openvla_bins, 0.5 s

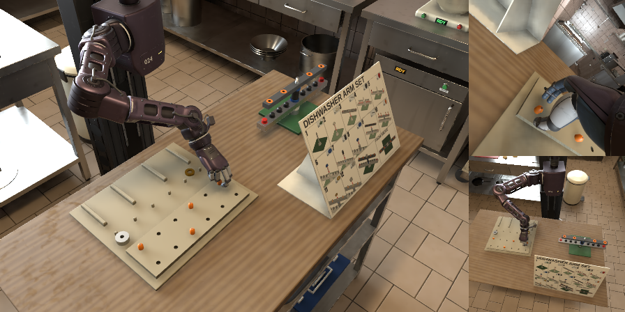R -45 66 1208, 2 75 66, 73 45 -52, 37, tips 12 15 105, 20 64 105, 5 64 105, -9 34 55, -18 33 50. Base. Camera 913, 1 -73 -68

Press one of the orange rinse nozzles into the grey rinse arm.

129 130 131 128 128 128 117 128 128 128 128 128 128 128 128 128 128 128 128 128 128 128 128 128 128
